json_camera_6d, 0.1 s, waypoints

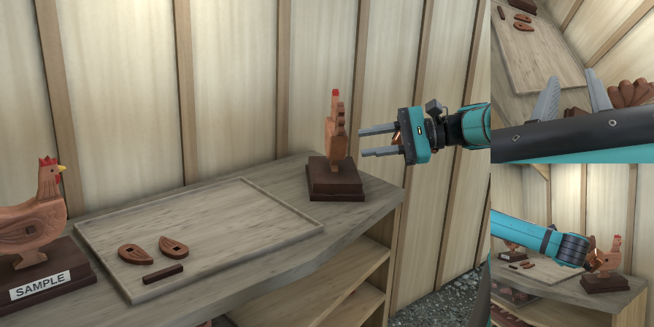R 250 -43 1088, -97 14 19, -7 -94 34, 34. Camera 565, -1 -92 -38
{"arm": {"position": [0.250, -0.043, 1.088], "rotation": [-0.223, -0.317, -0.922, -0.068, -0.938, 0.339], "gripper": 0.034}}

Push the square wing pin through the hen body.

{"arm": {"position": [0.220, -0.023, 1.056], "rotation": [-0.189, -0.061, -0.980, -0.195, -0.976, 0.099], "gripper": 0.034}}
